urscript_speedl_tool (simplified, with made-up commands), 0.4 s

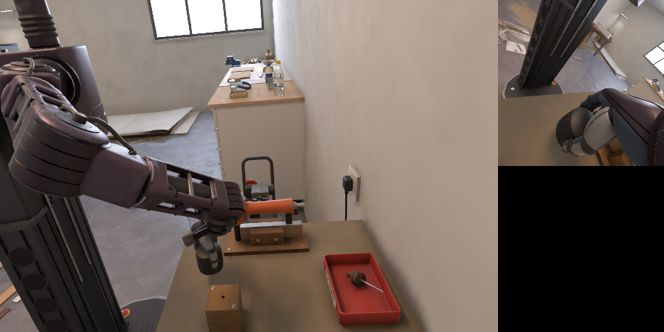R -133 454 533, 0 100 0, -58 0 81, 49, tips 13 7 105, 19 67 105, 4 69 105, -11 64 102, -23 63 91. Base. Camera 524, -4 41 91, 100 9 0

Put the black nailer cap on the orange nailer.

speedl(in_tool([-0.003, 0.002, -0.220, -0.01, 0.00, -0.45]), a=5)
rq_move(149)
set_thumb([0.000, 0.000, 0.000])
set_index([0.000, 0.000, 0.000])
set_middle([0.000, 0.000, 0.000])
set_ring([0.000, 0.000, 0.000])
set_little([0.000, 0.000, 0.000])
set_base([0.000, 0.000, 0.000])
